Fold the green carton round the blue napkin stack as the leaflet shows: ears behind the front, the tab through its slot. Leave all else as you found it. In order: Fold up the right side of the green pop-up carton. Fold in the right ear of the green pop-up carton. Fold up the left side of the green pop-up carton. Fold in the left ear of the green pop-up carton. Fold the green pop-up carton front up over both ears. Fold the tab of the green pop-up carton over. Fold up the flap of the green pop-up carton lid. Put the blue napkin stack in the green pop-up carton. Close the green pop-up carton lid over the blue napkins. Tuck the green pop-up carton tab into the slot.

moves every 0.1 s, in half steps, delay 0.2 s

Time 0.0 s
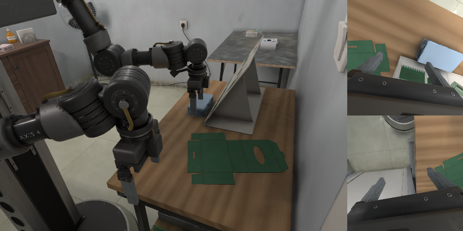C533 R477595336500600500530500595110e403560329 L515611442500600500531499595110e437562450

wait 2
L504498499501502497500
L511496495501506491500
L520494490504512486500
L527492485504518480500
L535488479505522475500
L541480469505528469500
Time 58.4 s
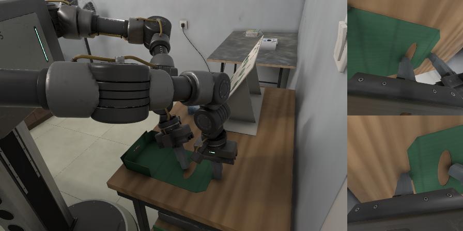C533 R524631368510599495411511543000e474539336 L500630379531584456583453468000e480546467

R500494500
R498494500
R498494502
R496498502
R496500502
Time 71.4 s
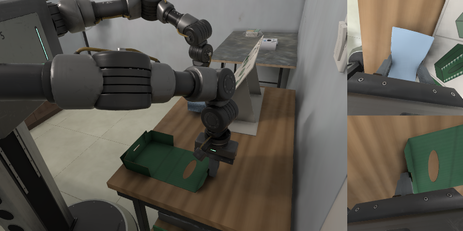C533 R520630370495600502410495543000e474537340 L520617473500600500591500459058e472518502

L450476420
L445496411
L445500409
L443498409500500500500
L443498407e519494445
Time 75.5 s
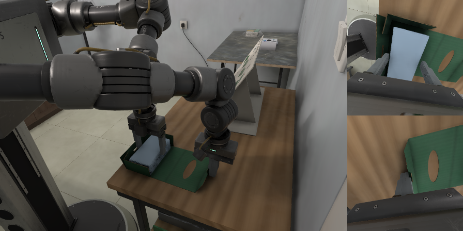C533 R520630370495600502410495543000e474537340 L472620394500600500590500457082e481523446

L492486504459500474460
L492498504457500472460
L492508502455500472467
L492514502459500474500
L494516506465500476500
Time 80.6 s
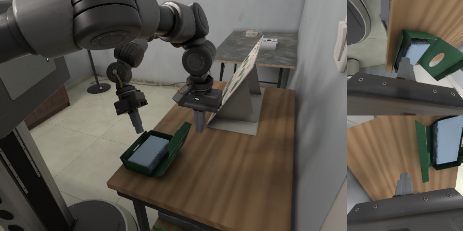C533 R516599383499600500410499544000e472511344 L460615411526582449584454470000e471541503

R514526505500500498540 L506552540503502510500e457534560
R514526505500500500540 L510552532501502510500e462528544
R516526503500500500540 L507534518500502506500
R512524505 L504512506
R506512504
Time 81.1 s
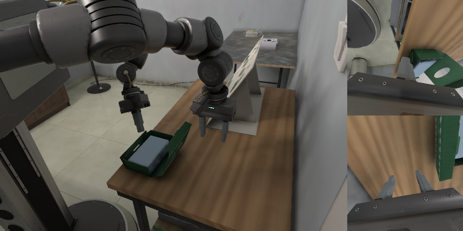C533 R523606384500600500410500544068e472519352 L460625421518585450587462467000e461548516

R502504502
hold
hold
hold
hold
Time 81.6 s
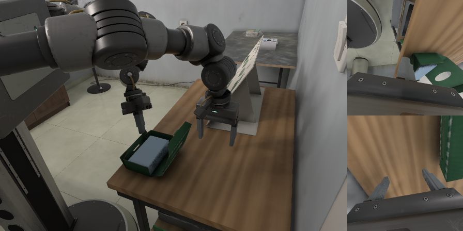C533 R524608385500600500410500544086e472520354 L460626421517585450587463467000e461548516

hold
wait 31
R475502513506500508500 L506502496
R449502527515500517500 L514502493
R436496531521500523500 L520502491
R434490533523500525500 L520500491
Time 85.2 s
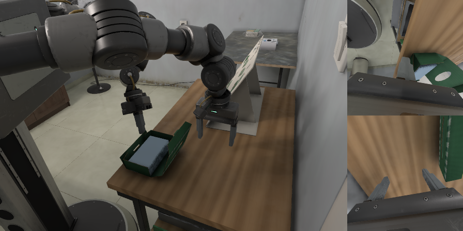C533 R521609386496600503410495544086e472520351 L461626421517585450587463467000e462548515

R426494536524500529500 L512500493
R422504540526500529500 L504500498
R420516542526500529500 L504500498
R418526540523500527500 L508500496
R424532536515500519500 L510500493
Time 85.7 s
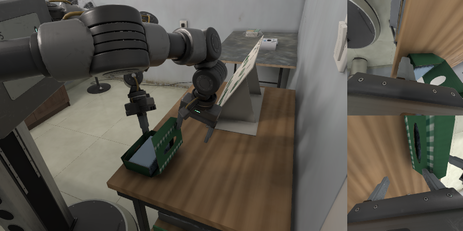C533 R504608394476595521414470541086e474522342 L464626420517585450587463467000e463547514

R434532533509500510500 L510500495
R447526527 L506500498
R459520522e500516492
R469514516498500498500
R475512511
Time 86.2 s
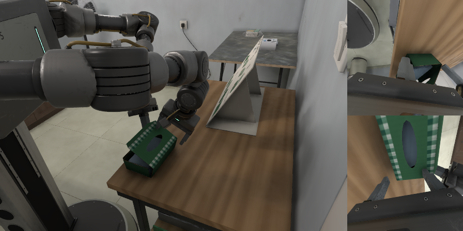C533 R485616404464588532419453536086e475534335 L467626419517585450587463466000e464547513

R480516509496500496500
R488520505496500494500
R494520502496500494500
R498518500496500496500
R500516500
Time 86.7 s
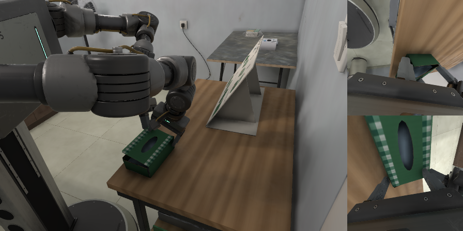C533 R480620406467590529418457537087e474536335 L467626419517585450587463467000e464547513

R500512500 L498500500
L490496507
L479492511
R500502498500500498500 L470484508
L470480498
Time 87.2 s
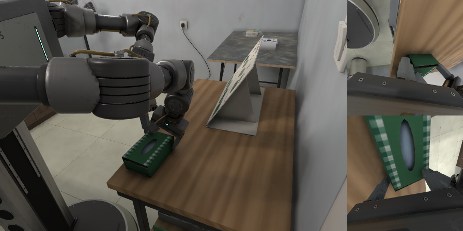C533 R480623406468590528417459538087e474537337 L465626419517585450587463467000e463547514

L477482481
L486492469
L499502474
L507510486
L512512493
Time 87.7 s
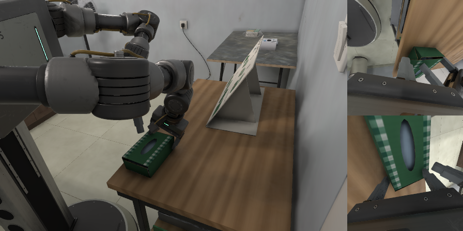C533 R480623406468591528417459538087e474537336 L460622417517585450587463467000e466546510

L512510493
L512508493
L512506493
L510504495
L508502496
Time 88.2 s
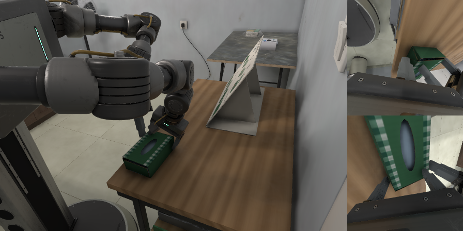C533 R480623406468591528417459538087e474537336 L462625414517585450587463466000e467548508

L508502498
L506502498
L506502498
hold
hold
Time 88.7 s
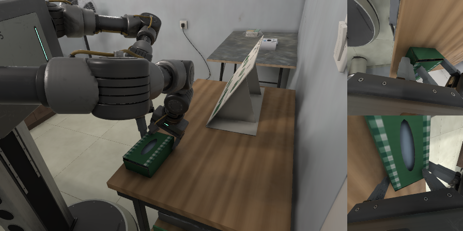C533 R480623406468591528417459538087e474537336 L464625413517585450587463466000e467548507

hold
hold
hold
hold
hold
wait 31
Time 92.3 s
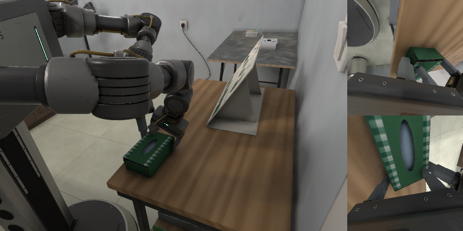C533 R480623406469591527417460538087e474537336 L464625413517585450587463466000e467548507

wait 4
L497500510
R498500502 L491500522502500500500e493490516
R504490498 L500494546514500503500
R510474493 L517488567526502505500
R513444481496502496500 L530480575534504504500
R511422471491502490514 L534474574536504506540
R500416456489502489500 L534462570534502506540
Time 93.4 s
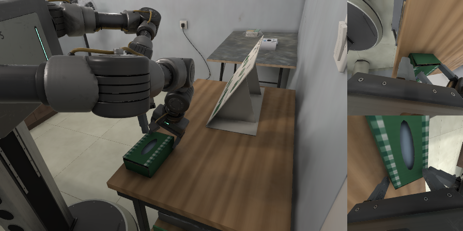C533 R481621406468591527417460538086e474535336 L465624422515589458587467463000e467541509

R485426441487502489500e499432444 L534454568530500504540
R470440427487502489500 L533450564520500503540
R462452422489502489500 L531452558510500501540e476446535
R458456420489502489500e484446429 L520470539504500500540e480466531
R458458420487502489500e481434439 L507490516500500500540
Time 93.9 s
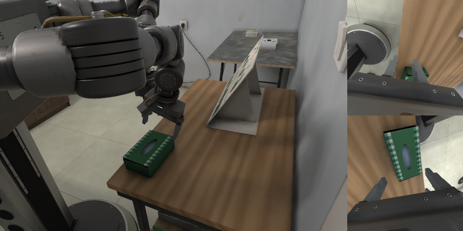C533 R480602393478596519414472543100e474520324 L473615440511598481587482455043e469522509

R458458416487502489500e477438439 L502498502500500500528
R460462422490502491500e475448445
R473476449e484474463
R489490481496500498500
hold
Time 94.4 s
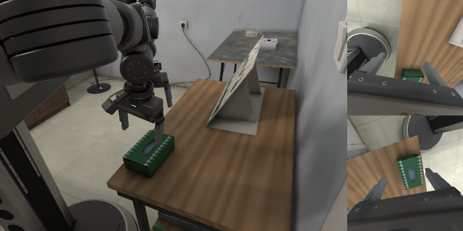C533 R469591373489599511413485547100e469506307 L476611445511598482587482455100e466518513

hold
R500500500
hold
hold
hold
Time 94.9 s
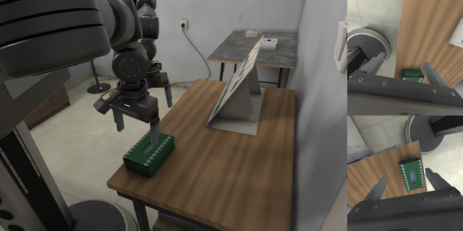C533 R468590370490599509413487547100e469504305 L476611445511598482587482455100e466518513

hold
hold
hold
hold
hold
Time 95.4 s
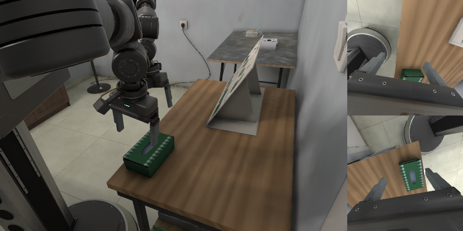C533 R468590370490599509413487547100e469504305 L476611445511598482587482455100e466518513

hold
hold
hold
hold
hold
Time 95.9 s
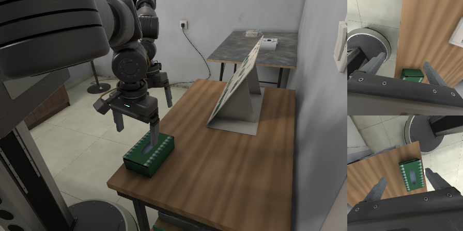C533 R468590370490599509413487547100e469504305 L476611445511598482587482455100e466518513

hold
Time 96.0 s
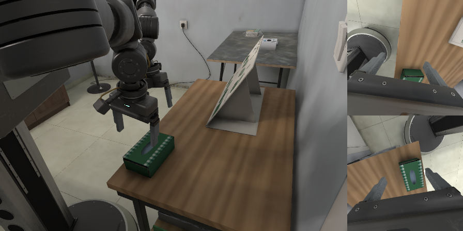C533 R468590370490599509413487547100e469504305 L476611445511598482587482455100e466518513

hold
hold
R500500500
done
